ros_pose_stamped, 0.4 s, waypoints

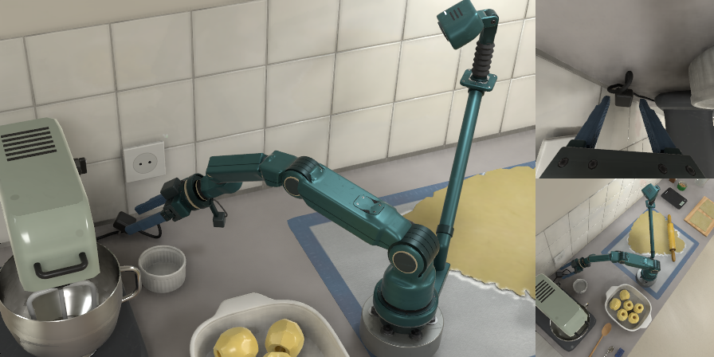R 569 -35 45, 80 17 -58, -22 98 -1, 54. Camera -202 1139 1210, 30 -73 -61, -92 -40 2
pose: {position: {x: 0.5686, y: -0.0353, z: 0.0453}, orientation: {x: -0.100, y: 0.883, z: 0.047, w: 0.456}}
gripper: {position: 0.0536}

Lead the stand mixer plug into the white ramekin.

pose: {position: {x: 0.5929, y: -0.0303, z: 0.0279}, orientation: {x: -0.100, y: 0.883, z: 0.046, w: 0.457}}
